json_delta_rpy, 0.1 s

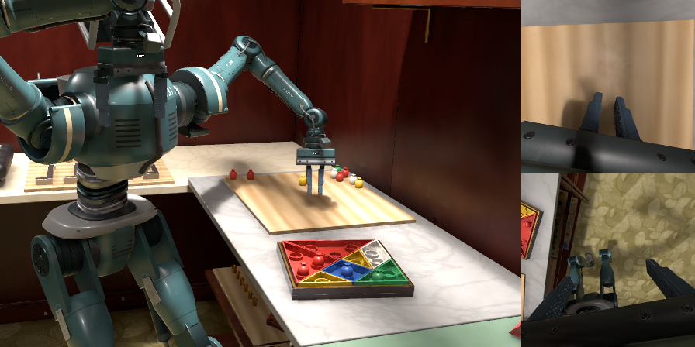R 355 -217 399, 0 0 -100, 0 -100 0, 110. L 228 519 74, 20 -21 -96, -74 -67 -1, 19. Base. Camera 1242 -884 600, -63 73 -27, 75 66 3

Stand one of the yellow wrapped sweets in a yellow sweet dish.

{"left": {"position": {"x": -21.1, "y": 20.6, "z": -0.4}, "rotation": {"roll": -0.6, "pitch": -0.7, "yaw": 0.6}}}
